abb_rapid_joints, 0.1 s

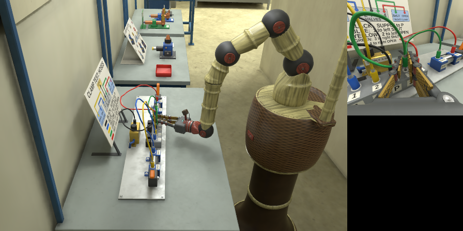R joints 13 38 78 61 -152 83 -2, 622 -263 946, 76 -65 -8, -65 -76 1, 14. Torso joints 409. Base. Camera 901 1121 1880, -22 -81 -54, -97 24 3
MoveAbsJ [12.6,38.1,77.8,60.8,-152.1,82.8,-1.9], vmax, fine, tool0;
g_MoveTo 14.3;
Set_torso [408.6];
Set_base [0.0,0.0,0.0];

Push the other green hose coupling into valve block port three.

MoveAbsJ [12.6,39.6,77.6,59.7,-152.1,82.9,-1.8], vmax, fine, tool0;
g_MoveTo 0.4;
Set_base [-0.1,-0.2,0.0];
